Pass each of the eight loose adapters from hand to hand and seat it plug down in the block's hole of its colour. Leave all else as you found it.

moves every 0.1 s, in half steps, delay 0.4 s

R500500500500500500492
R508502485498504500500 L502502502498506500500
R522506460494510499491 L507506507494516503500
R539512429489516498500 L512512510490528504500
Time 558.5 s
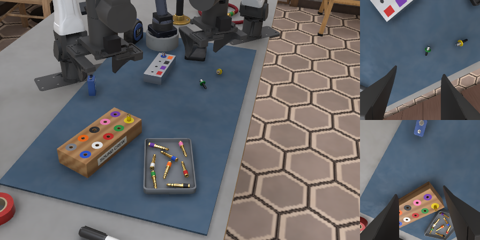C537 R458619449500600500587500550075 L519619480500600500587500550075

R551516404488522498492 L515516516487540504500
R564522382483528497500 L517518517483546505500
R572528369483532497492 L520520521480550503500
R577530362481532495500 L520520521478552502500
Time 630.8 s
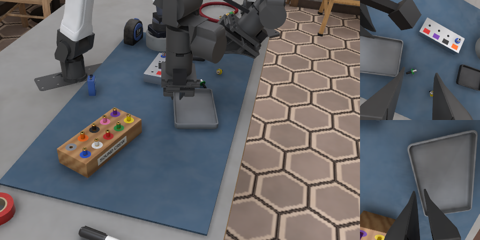C537 R501637454499600504600502497015 L521619485442581505496491599050

hold
R500502500498500502485
hold
hold
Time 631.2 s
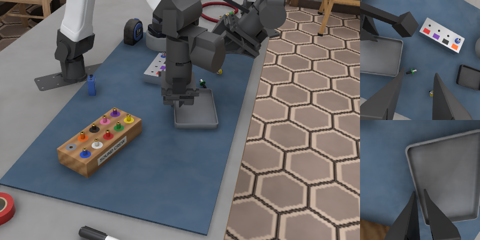C537 R501642454499600504600502497015 L521619485442581505496491599050

hold
R501500496
R498500486
R495500472500502498500
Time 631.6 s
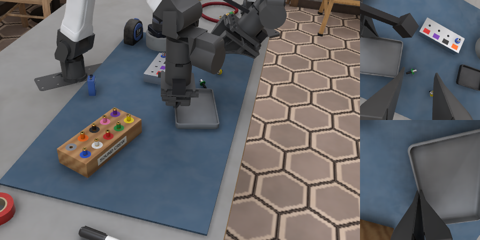C537 R501643455498600504600503497002 L521619485442581505496491599050

R488500451
R480502430500500498500
R475502413
R472500403
R470498393
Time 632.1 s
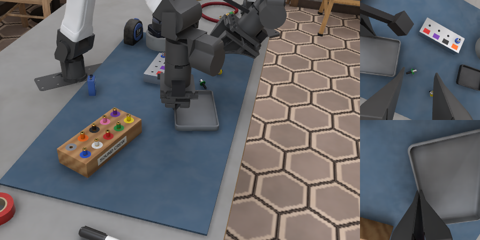C537 R500643452498600504600502497002 L521619485442581505496491599050

R469498387
R470498389500500498500
R471500395500498498500
R470500406
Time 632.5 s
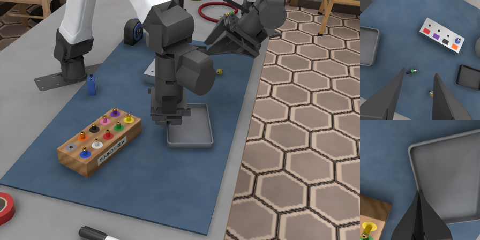C537 R496643435499600504600501497002 L521619485442581505496491599050

R474498417
R480500438
R487502456500500498515
R492502477
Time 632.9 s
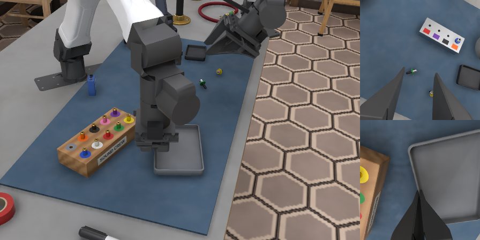C537 R491642417499600503600501497002 L521619485442581505496491599050

R496500490500500500500
hold
R500498498
R500482500
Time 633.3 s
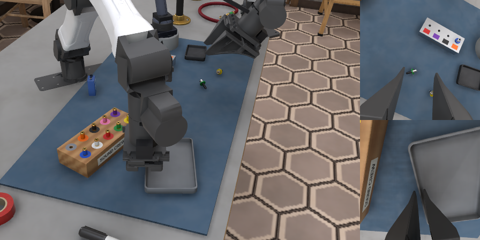C537 R487642404500600503600500497017 L521619485442581505496491599050

R498462502
R490438514
R483418529498500498533
R473410547
